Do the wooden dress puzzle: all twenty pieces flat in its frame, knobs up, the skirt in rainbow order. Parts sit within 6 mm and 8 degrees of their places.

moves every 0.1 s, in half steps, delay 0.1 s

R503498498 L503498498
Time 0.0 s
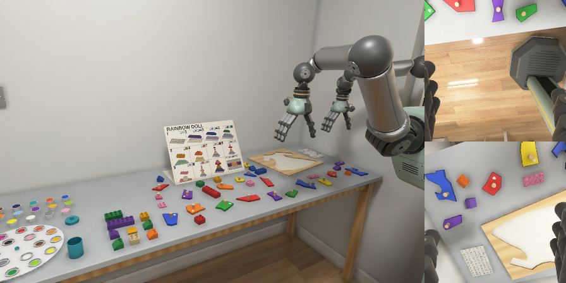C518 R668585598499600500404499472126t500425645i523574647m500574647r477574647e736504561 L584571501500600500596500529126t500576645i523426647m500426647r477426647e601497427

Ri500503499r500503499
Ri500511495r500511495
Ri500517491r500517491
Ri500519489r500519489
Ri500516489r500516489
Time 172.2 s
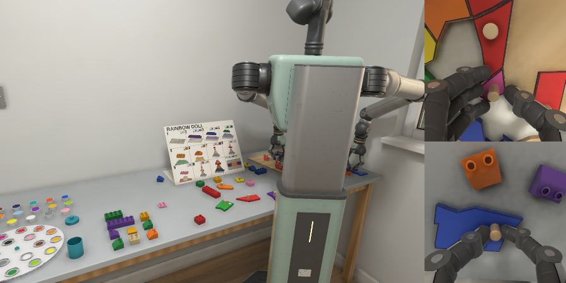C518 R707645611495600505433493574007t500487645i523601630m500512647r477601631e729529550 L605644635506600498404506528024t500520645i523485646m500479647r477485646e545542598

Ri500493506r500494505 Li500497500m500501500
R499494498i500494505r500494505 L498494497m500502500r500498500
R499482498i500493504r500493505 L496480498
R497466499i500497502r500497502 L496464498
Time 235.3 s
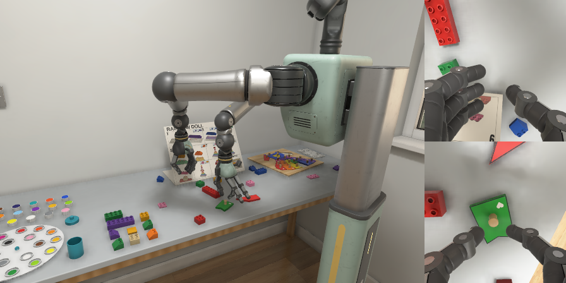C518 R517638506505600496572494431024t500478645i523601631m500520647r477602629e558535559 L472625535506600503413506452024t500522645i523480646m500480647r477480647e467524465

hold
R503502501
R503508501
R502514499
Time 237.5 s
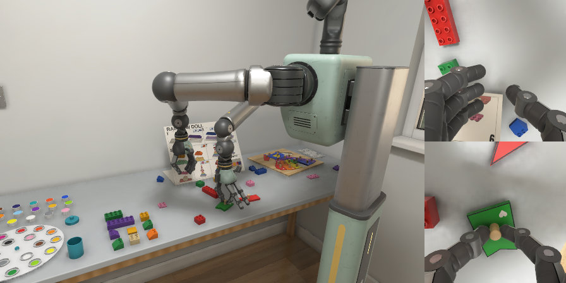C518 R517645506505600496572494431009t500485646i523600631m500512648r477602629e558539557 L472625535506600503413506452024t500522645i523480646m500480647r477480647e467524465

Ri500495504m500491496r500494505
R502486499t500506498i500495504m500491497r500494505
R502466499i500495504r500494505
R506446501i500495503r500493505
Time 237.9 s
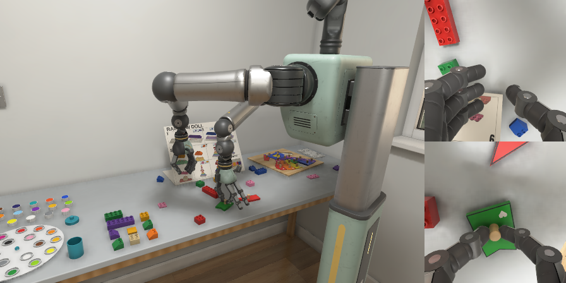C518 R517644506505600496572494431008t500486645i523596635m500511646r477597634e558539557 L472625535506600503413506452024t500522645i523480646m500480647r477480647e467524465

R512432507i500497502r500493504
R528440525500506500500i500497502r500493504
R554466551500516500500i500495503r500493504
R578488573500524500500
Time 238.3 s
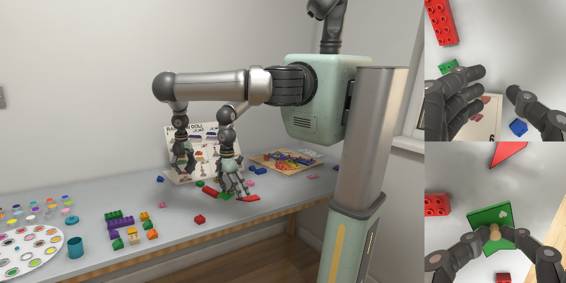C518 R520632508504600496571494430007t500486645i523591638m500511647r477588639e559532564 L472625535506600503413507452024t500522645i523480646m500480647r477480647e467524465

R593496585500532500500i500497502r500496503
R597498588500536500500i500497501e585498600
R598498589500540500500e597498595
R597498588499544498500e607498588
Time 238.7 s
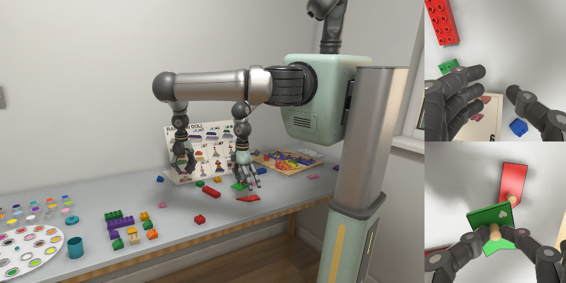C518 R538630526503600495554494416007t500486645i523586641m500511647r477584643e575532585 L472625536506600503413506452024t500522645i523480646m500480647r477480647e467524465

R597500588499546498500i500497501r500500499e616498580
R595500589500548500500e626496571
R597500588500550500500e636496560
R594498587499552498500r500499500e642494547
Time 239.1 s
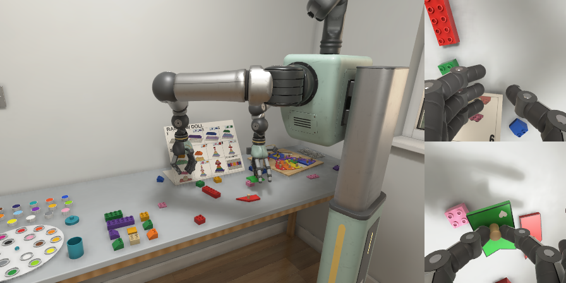C518 R558631545501600494522494403007t500486645i523582642m500511647r477582643e600531603 L472625535506600503413506452024t500522645i523480646m500480647r477480647e467524465

R595498589499554498500e650490534
R595500589500554500500e653482520
R595500589502554499500e654484506
R594498587501552497500e651488491
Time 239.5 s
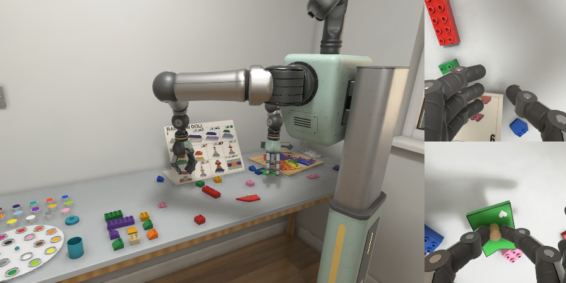C518 R579631565498600493482493402007t500486645i523582643m500511647r477581643e633529610 L472625536506600503413506452024t500522645i523480646m500480647r477480647e467524465

R592498588499552498500e647484477
R592500588500552500500e634484464
R593500590502550499500e625484458
R592500588502546499500e606486454
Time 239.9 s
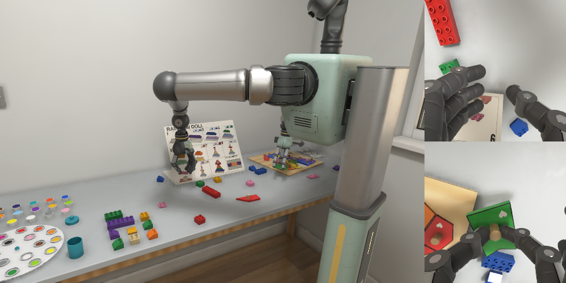C518 R599631585496600494446493416007t500486645i523582643m500511647r477581643e666525606 L472625536506600503413506452024t500522645i523480646m500480647r477480647e467524465

R591500586502544499500e590488452
R592500588502542499500e576490451
R592500588500538500500
R589506583500532500500 L501500497
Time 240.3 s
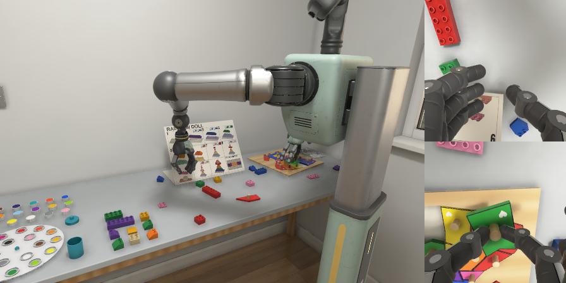C518 R619631604495600496421493439007t500486645i523582643m500511647r477581643e687523595 L472625536506600503413506452024t500522645i523480646m500480647r477480647e467524465

R579516575502526499500
R557528556502518499500
R526540526502510499500
R505538504
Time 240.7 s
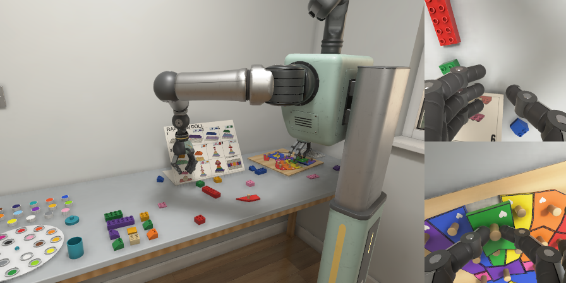C518 R636635620494600496411493456007t500486645i523582643m500511647r477581643e693522589 L472625536505600503413506452024t500522645i523480646m500480647r477480647e467524465

R501522497
R500508496
hold
hold
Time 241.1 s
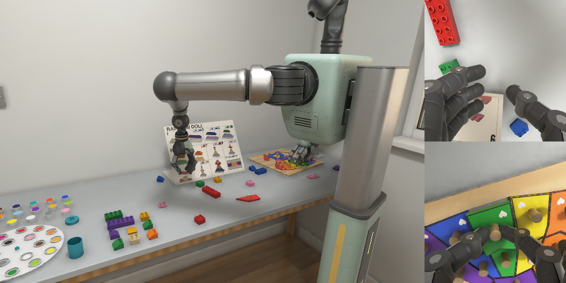C518 R637641621494600497410494457007t500486645i523582643m500511647r477581643e691523591 L472625536506600503413506452024t500522645i523480646m500480647r477480647e467524465

hold
R499498498
hold
R498498497
R497498495
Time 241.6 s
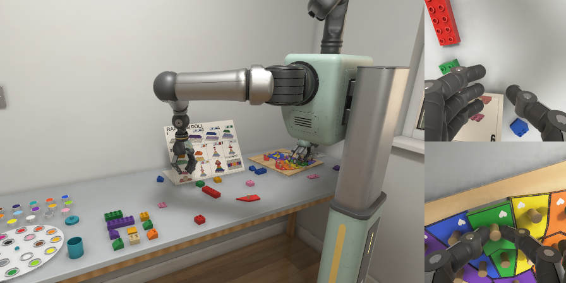C518 R637641621494600497410494457007t500486645i523582643m500511647r477581643e691523591 L472625536506600503413506452024t500522645i523480646m500480647r477480647e467524465

hold
hold
hold
R502496496500498504500
R506496494500496507500
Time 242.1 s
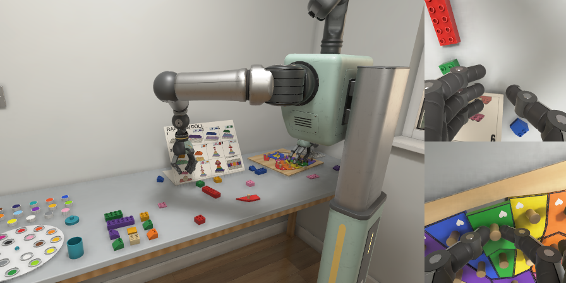C518 R637641621494600497410494457007t500486645i523582643m500511647r477581643e691523591 L472625536506600503413506452024t500522645i523480646m500480647r477480647e467524465

R506498494502498506500
R502500496
R499502498500500500500
R500504500
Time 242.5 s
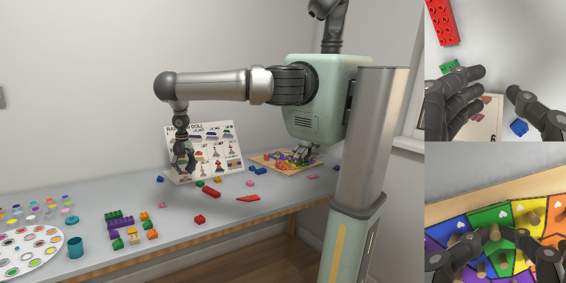C518 R637641620490600498411490456007t500486645i523582643m500511647r477581643e693523589 L472625536505600503413506452024t500522645i523480646m500480647r477480647e467524465

R499506498
R501506497
R501506497
R502504499
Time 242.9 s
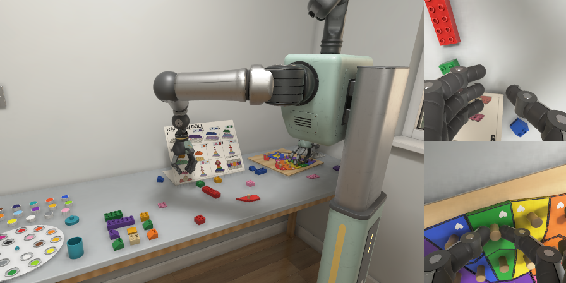C518 R637643621491600497411491456007t500486645i523582643m500511647r477581643e692523590 L472625536506600503413506452024t500522645i523480646m500480647r477480647e467524465

hold
R501500497
hold
hold
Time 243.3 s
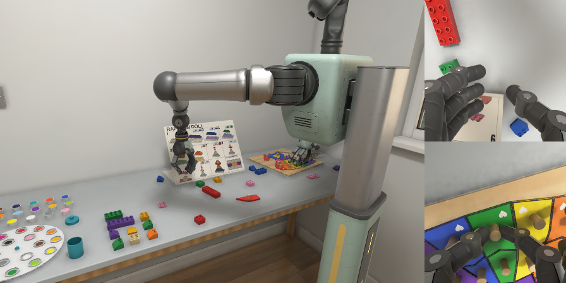C518 R637643621491600497411491456007t500486645i523582643m500511647r477582643e692523590 L472625536506600503413506452024t500522645i523480646m500480647r477480647e467524465

hold
Rm500490496r500501500
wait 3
Rt500503499m500495498
Rt500501500m500499500
Rt500499500m500501500
R501498497t500499500
Rt500499500m500501500
Rt500498500
Rt500494500i500501499m500505500r500501499
Rt500493500i500510495m500507500r500510494
Ri500515491m500506499r500515491
Rt500495500r500515490
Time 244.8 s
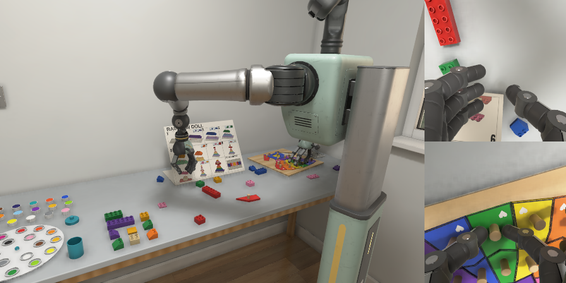C518 R638643621491600497411491456018t500481645i523585641m500517647r477585641e692523590 L472625536506600503413506452024t500522645i523480646m500480647r477480647e467524465

Ri500511492r500510492
Rt500497500r500506495
R501488497i500505496r500504497
R501468497i500502498
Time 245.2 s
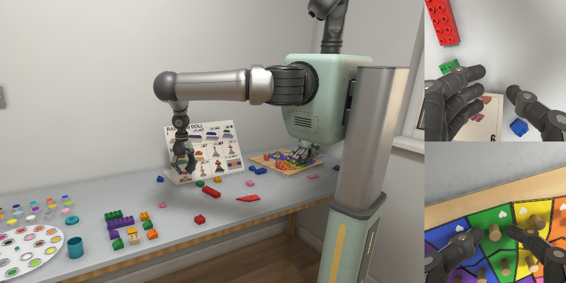C518 R638643621491600497411491456025t500477645i523600631m500520646r477600631e692523590 L472625536506600503413506452024t500522645i523480646m500480647r477480647e467524465

R498450497t500501500
R495436492500498500500t500502500
R477446472500490500500
R451470446500478500500
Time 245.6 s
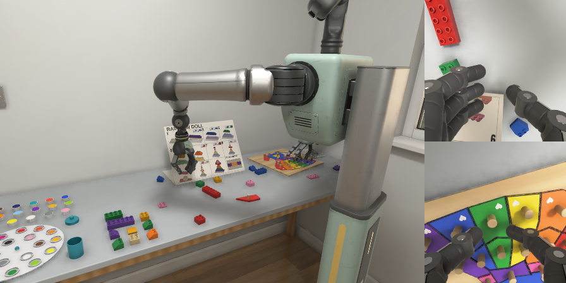C518 R637634620491600497411490455026t500477645i523602629m500520646r477602629e696521587 L472625536506600503413506452024t500522645i523480646m500480647r477480647e467524465

R433490424500464500500
R421498413500454500500
R417500408501448497500e439510549 Le500502504
R416500406501442497500e422510557
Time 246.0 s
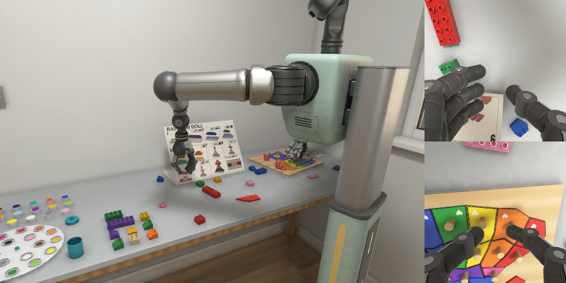C518 R624631606492600495425491435024t500478645i523602629m500520646r477602630e692522591 L472625536506600503413506452024t500522645i523480646m500480647r477480647e467524465

R416498406500436500500e409508558
R419500407500432500500
R417500408500428500500
R419500407500428500500
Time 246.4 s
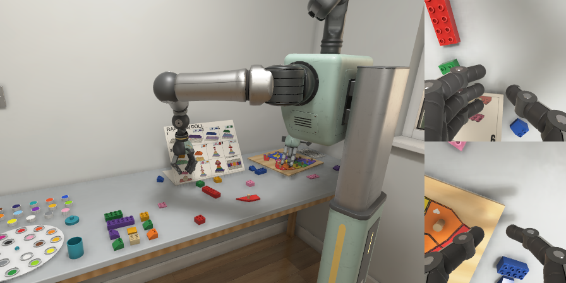C518 R605631586496600493463492408024t500478645i523602629m500520646r477602630e673525603 L472625536506600503413506452024t500522645i523480646m500480647r477480647e467524465

R420500409500428500500e351518534
R421502413500430500500e342514521
R421502413500430500500
R418500410500428500500
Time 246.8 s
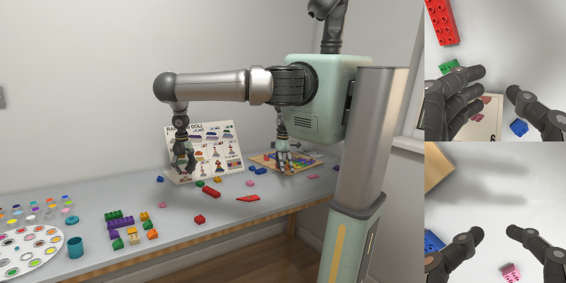C518 R587632567500600493516493402024t500478645i523602629m500520646r477602630e641528610 L472625536506600503413506452024t500522645i523480646m500480647r477480647e467524465

R419500407501428502500
R417502408501432502500e343510456
R416502406501434502500e348506441
R416500406501438502500e350484425
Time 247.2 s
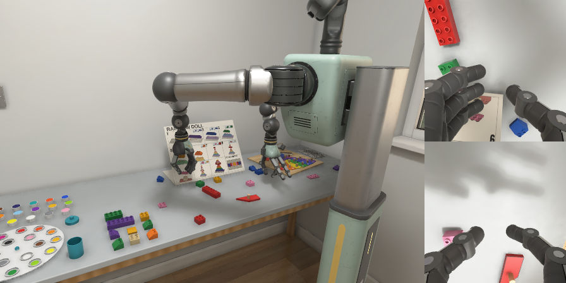C518 R569632547504600494564493423024t500478645i523602629m500520646r477602630e606532605 L472625536506600503413506452024t500522645i523480646m500480647r477480647e467524465

R417504408500444500500e365484416
R419510411500452500500e385494410
R434516423500462500500e417508423
R455520448501476502500
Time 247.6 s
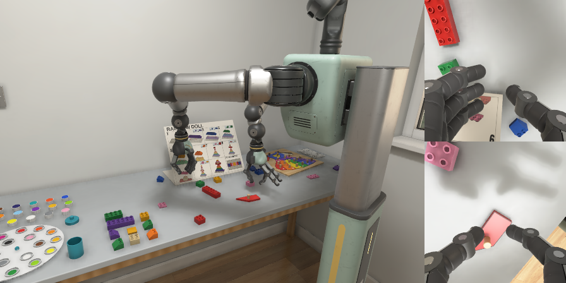C518 R551634527506600497590493456024t500478645i523602629m500520646r477602630e577530587 L472625535506600503413506452024t500522645i523480646m500480647r477480647e467524465

R477518472499486503500
R494514490
R501508497
hold
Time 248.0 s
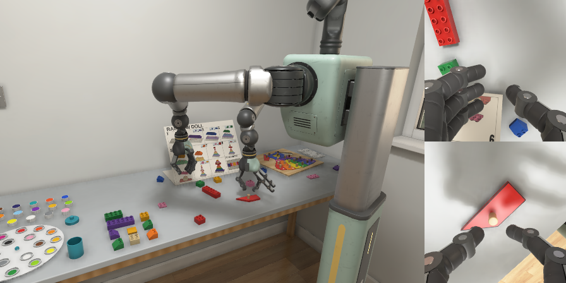C518 R544637519506600498595494469024t500478645i523602629m500520646r477602630e569533579 L472625535506600503413506452024t500522645i523480646m500480647r477480647e467524465

hold
hold
hold
hold
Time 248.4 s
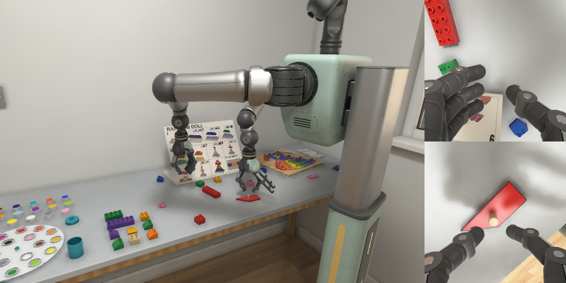C518 R544638519506600498595494468024t500478645i523602629m500520646r477602630e569533579 L472625535506600503413506452024t500522645i523480646m500480647r477480647e467524465

R505498504500498500500
hold
hold
hold
R502504499
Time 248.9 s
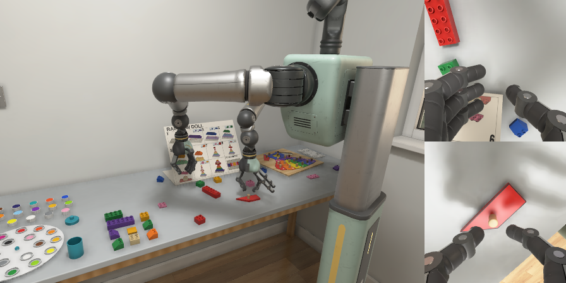C518 R544638520506600498595494469024t500478645i523602629m500520646r477602630e570533579 L472625535506600503413506452024t500522645i523480646m500480647r477480647e467524465

R502510499
R502516499
R503520501
R504522500
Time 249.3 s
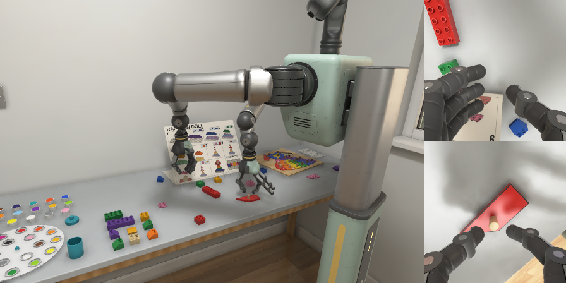C518 R544641519506600498595494469024t500478645i523602629m500520646r477602630e570534578 L472625535506600503413506452024t500522645i523480646m500480647r477480647e467524465

R502520499
R502516499
R502512499
hold
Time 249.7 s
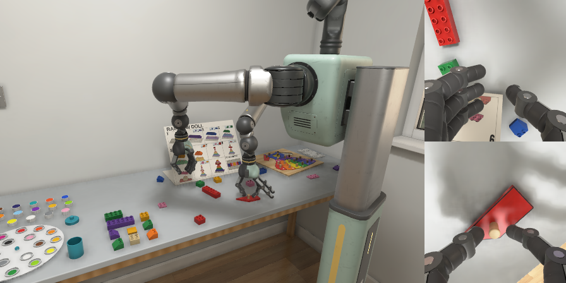C518 R544645519506600498595494469024t500478645i523602629m500520646r477602630e570537578 L472625535506600503413506452024t500522645i523480646m500480647r477480647e467524465

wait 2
Rt500503500m500497500
Rt500505500m500495500
Rt500505500
Rt500505500m500495500
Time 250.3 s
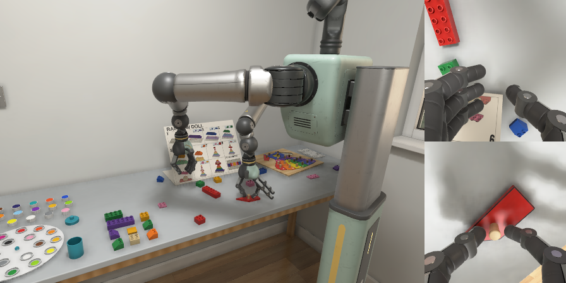C518 R544645519506600498595494469018t500481645i523602629m500517646r477602630e570538577 L472625535506600503413506452024t500522645i523480646m500480647r477480647e467524465

Rt500505500m500495500
Rt500505500m500495500
Rt500505500m500495500
Rt500501499m500498499
Rt500504498i500497503m500493497r500498501
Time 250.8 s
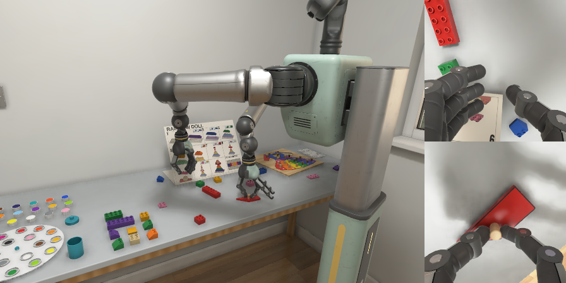C518 R544645519506600498595494469009t500486645i523602629m500513647r477602630e570538577 L472625535506600503413506452024t500522645i523480646m500480647r477480647e467524465

Ri500494505m500492496r500495505
R503490501t500506498i500494505m500491497r500494505
R503470501i500494505m500492497r500494505
R504448502i500494505r500494505
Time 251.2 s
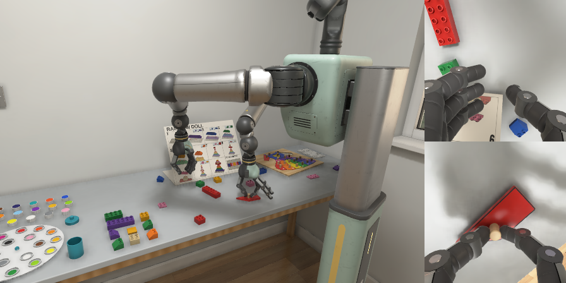C518 R544644519506600498595494469008t500486645i523597634m500512646r477597634e570537578 L472625535506600503413506452024t500522645i523480646m500480647r477480647e467524465

R507434507i500493505r500493505
R518440529500502500500i500496503r500495503
R536462563500506500500
R551482591500508500500i500498501r500497502
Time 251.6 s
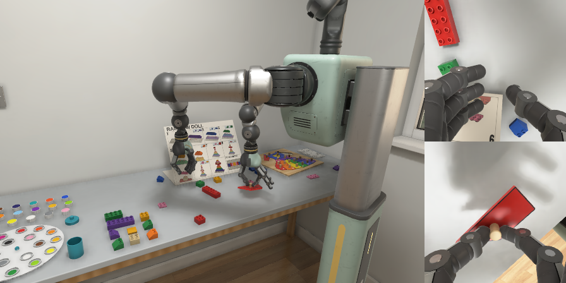C518 R546632524506600498595494468008t500486645i523591639m500512646r477590639e572530582 L472625535506600503413507452024t500522645i523480646m500480647r477480647e467524465

R558492605500508500500i500499500r500495503e589478576
R559496607500508500500e594474568
R560498604500508500500i500497502r500498501
R561500606500510500500i500495503r500498501
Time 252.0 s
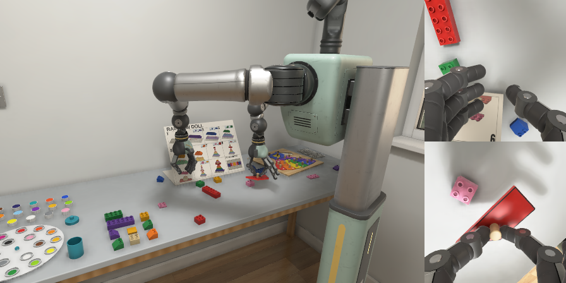C518 R558630547505600498592494462008t500486645i523590639m500512646r477585642e590524598 L472625536506600503413506452024t500522645i523480646m500480647r477480647e467524465

R559500607500512500500
R559498607500512500500
R560498609502512499500
R559498607502514499500i500498501r500498501e605482518
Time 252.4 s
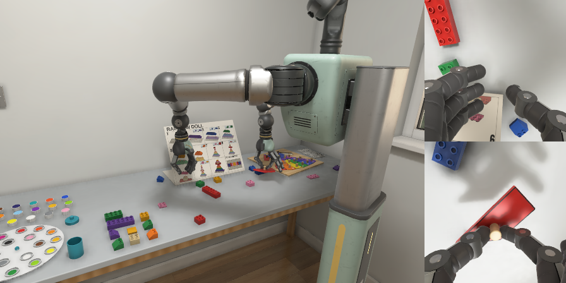C518 R571630570505600497589494454008t500486645i523585642m500512646r477584642e615521609 L472625536506600503413506452024t500522645i523480646m500480647r477480647e467524465

R556500606500514500500e596484509
R556500606500512500500e590488504
R557498608502512499500e589506498 Le502500506
R557498608502514499500
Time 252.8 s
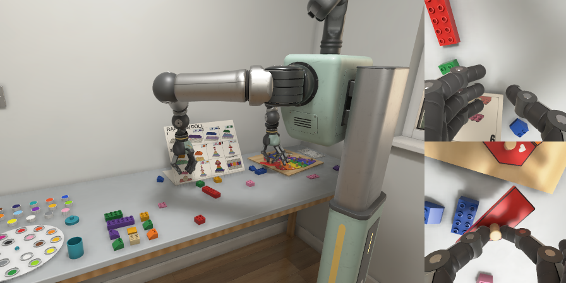C518 R584630594505600496584494446008t500486645i523583643m500512646r477583643e638518611 L472625536506600503413506452024t500522645i523480646m500480647r477480647e467524465

R559500607502514499500
R556500606500512500500
R556498606500512500500
R556498606502512499500
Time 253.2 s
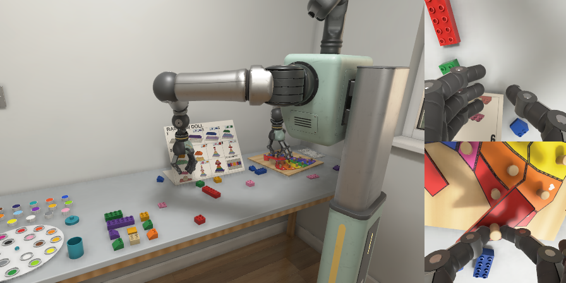C518 R597631618505600496578493438008t500486645i523583643m500512646r477582643e653519609 L472625536506600503413506452024t500522645i523480646m500480647r477480647e467524465

R556498606502512499500
R557498608502512499500e497498499
R556498606503512501500e489500505
R556498609503510501500
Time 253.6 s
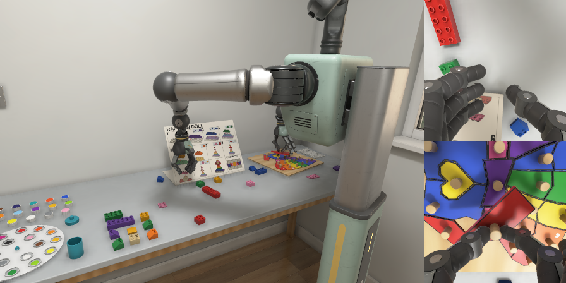C518 R609631642505600495572493431008t500486645i523583643m500512646r477582643e657519608 L472625536506600503413506452024t500522645i523480646m500480647r477480647e467524465

R556502606502508499500
R555508600502508499500
R547516588502506499500
R536526563502504499500
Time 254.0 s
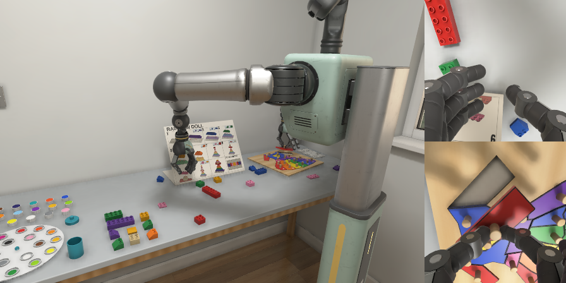C518 R621632664504600495568494427008t500486645i523583643m500512646r477582643e651522610 L472625536505600503413506452024t500522645i523480646m500480647r477480647e467524465

R516536528
R505534504
R500520496
R501506497
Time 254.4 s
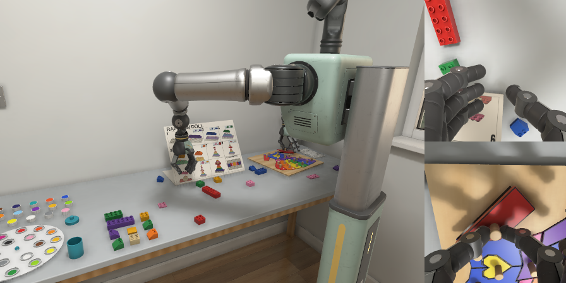C518 R624640671504600495567493426008t500486645i523583643m500512646r477582643e641529610 L472625536506600503413506452024t500522645i523480646m500480647r477480647e467524465

hold
hold
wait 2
R500496496
R497496492
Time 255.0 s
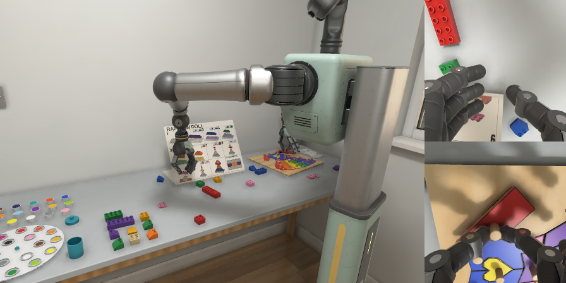C518 R624640671505600496567494426008t500486645i523583643m500512646r477582643e640530610 L472625536506600503413506452024t500522645i523480646m500480647r477480647e467524465

R497494492
hold
hold
R501498494
R500500496
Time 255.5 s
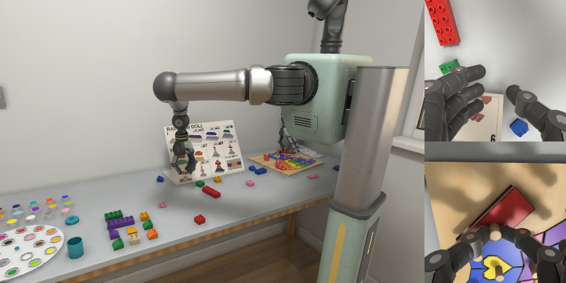C518 R624640670504600496567494426008t500486645i523583643m500512646r477582643e641530610 L472625536506600503413506452024t500522645i523480646m500480647r477480647e467524465

R498502497
R498502497
R498502497
R500502496
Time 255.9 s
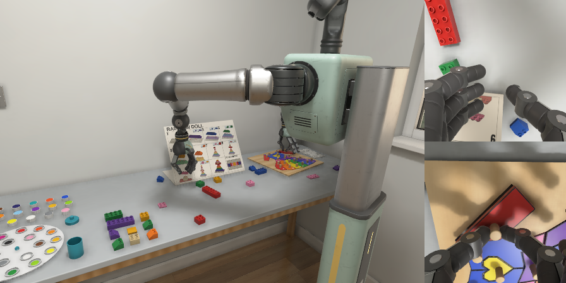C518 R623641670505600495567494426008t500486645i523583643m500512646r477582643e640530610 L472625536506600503413506452024t500522645i523480646m500480647r477480647e467524465

R501502497
R501502497
R500504496
R500506496
